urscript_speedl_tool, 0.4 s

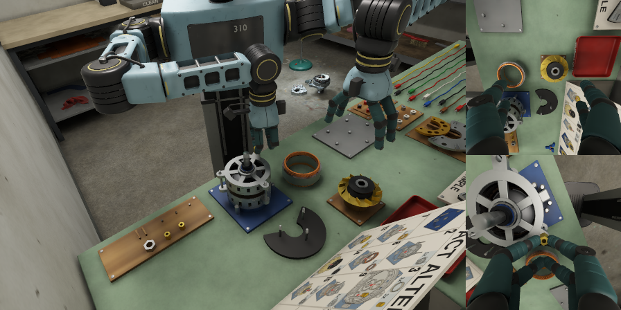R 37 488 597, 0 100 0, -15 0 99, 6, tips 19 -10 130, 19 12 131, -19 6 128, -19 -4 128. L 233 391 524, 0 100 0, 59 0 -81, 110, tips 19 63 131, 19 -63 131, -19 -63 131, -19 63 132. Base. Camera 611, -6 65 76, 100 9 0

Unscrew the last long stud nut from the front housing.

speedl(in_tool([0.019, 0.037, -0.001, -0.01, -0.01, -2.20]), a=5) # right
rq_move(255) # right
set_thumb([0.000, 0.000, 0.000]) # right
set_index([0.000, -0.003, -0.001]) # right
set_middle([0.000, -0.001, 0.002]) # right
set_ring([0.000, 0.000, 0.002]) # right
speedl(in_tool([0.000, 0.000, 0.000, 0.00, 0.00, 0.00]), a=5) # left
rq_move(4) # left
set_thumb([0.000, 0.000, 0.000]) # left
set_index([0.000, 0.000, 0.000]) # left
set_middle([0.000, 0.000, 0.000]) # left
set_ring([0.000, 0.000, 0.000]) # left
set_base([0.000, 0.000, 0.000])
